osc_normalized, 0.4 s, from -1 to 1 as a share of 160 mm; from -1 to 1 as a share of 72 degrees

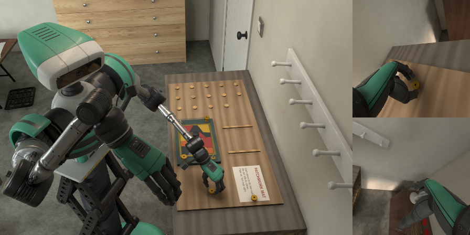R 508 -305 691, 0 0 -100, 100 0 0, 96, tips 15 -12 123, 21 106 124, 4 106 125, -13 107 122, -28 104 102. L 459 201 48, -1 1 -100, -98 19 1, 34, tips 15 -22 124, 24 -71 125, 6 -71 125, -10 -40 66, -22 -39 60. Base. Camera 797 -716 1319, -36 66 -66, 89 45 -4

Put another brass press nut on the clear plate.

[0.000, 0.000, 0.000, 0.000, 0.000, 0.000, -1.00, 0.000, 0.000, 0.000, 0.000, 0.000, 0.000, 0.000, 0.000, 0.000, 0.000, 0.000, 0.000, 0.000, 0.000, 0.000, 0.004, 0.005, -0.098, 0.000, -0.006, 0.007, 0.30, 0.000, 0.000, 0.000, 0.000, 0.000, 0.000, 0.000, 0.000, 0.000, 0.000, 0.000, 0.000, 0.000, 0.000, 0.000, 0.000, 0.000, 0.000]
